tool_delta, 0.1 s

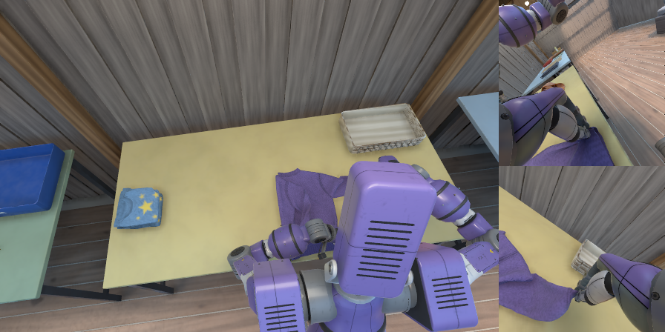R 491 1033 529, -1 100 7, -10 -8 99, 0, tips 15 43 125, 22 53 126, 3 47 126, -12 47 122. L 308 1122 256, 11 99 1, -99 11 -12, 0, tips 15 -38 126, 21 -51 126, 6 -50 127, -13 -47 122. Base. Camera 1943, -5 87 49, 100 6 0

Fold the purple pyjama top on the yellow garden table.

R521499475498501492500t504535481i497478489m502489493r500501500 L500503497502499500500t504461480i498521490m499513493r500500500 B500500500
